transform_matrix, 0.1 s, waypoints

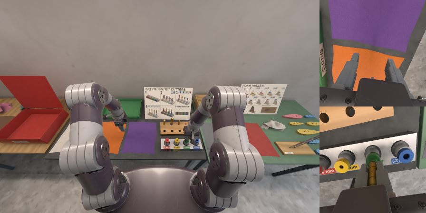R 360 -202 131, 1 0 -100, 0 -100 0, 17. L 431 258 168, 0 -1 -100, -100 1 0, 52. Base. Head 0 48. Camera 22 0 838, 67 0 -74, 0 -100 0
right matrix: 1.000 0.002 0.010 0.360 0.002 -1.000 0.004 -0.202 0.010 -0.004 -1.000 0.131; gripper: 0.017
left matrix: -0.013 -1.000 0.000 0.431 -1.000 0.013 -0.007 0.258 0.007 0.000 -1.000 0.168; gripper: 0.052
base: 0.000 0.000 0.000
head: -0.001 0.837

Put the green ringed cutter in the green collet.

right matrix: 1.000 -0.005 0.011 0.360 -0.005 -1.000 -0.002 -0.202 0.011 0.002 -1.000 0.131; gripper: 0.036
left matrix: 0.001 -1.000 -0.005 0.431 -1.000 -0.001 -0.010 0.259 0.010 0.005 -1.000 0.169
head: 0.009 0.835
